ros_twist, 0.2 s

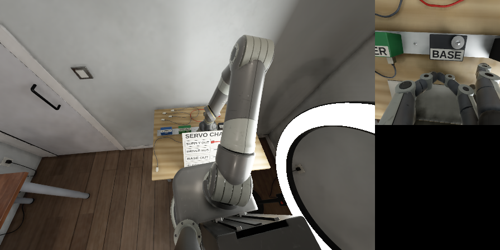R 450 -68 45, -2 6 -100, -10 -99 -5, 0, tips 0 -11 176, 30 102 174, 0 6 177, -30 94 176. Base. Camera 8 144 940, 52 -10 -85, -19 -98 0

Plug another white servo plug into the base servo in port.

twist: {linear: {x: 0.001, y: 0.015, z: 0.032}, angular: {x: 0.00, y: 0.00, z: 0.11}}
gripper: {position: 0.000}
thumb: {thumb_x: 0.000, thumb_y: -0.043, thumb_z: 0.017}
index: {index_x: 0.000, index_y: 0.006, index_z: -0.004}
middle: {middle_x: 0.000, middle_y: 0.060, middle_z: 0.030}
ring: {ring_x: 0.000, ring_y: 0.041, ring_z: -0.019}
cmd_vel: {linear: {x: 0.000, y: 0.000}, angular: {z: 0.00}}
